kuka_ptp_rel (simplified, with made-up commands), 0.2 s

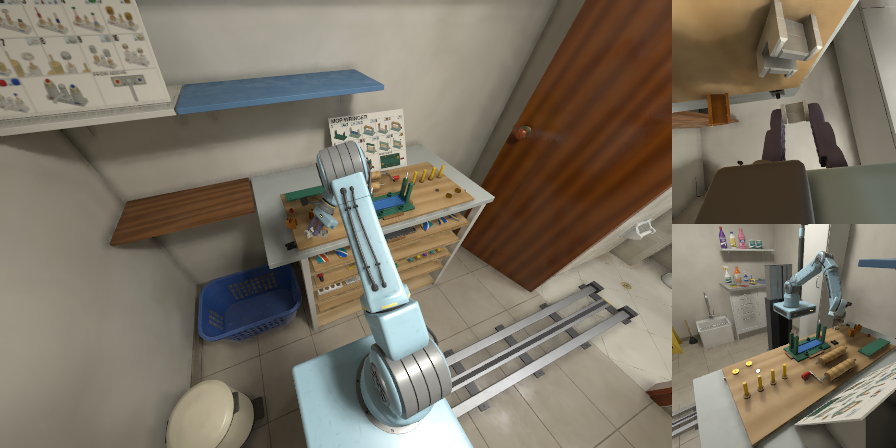R joints -1 53 -16 89 27 89 6, 597 38 919, -18 66 -73, -97 -25 1, 24. Torso joints 553. Base. Camera 16 157 1542, 65 -25 -72, -35 -94 0

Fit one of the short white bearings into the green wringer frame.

PTP_REL {A1 0.44, A2 -4.04, A3 -2.81, A4 3.46, A5 5.30, A6 -1.62, A7 5.07}
GRIP(14.7)
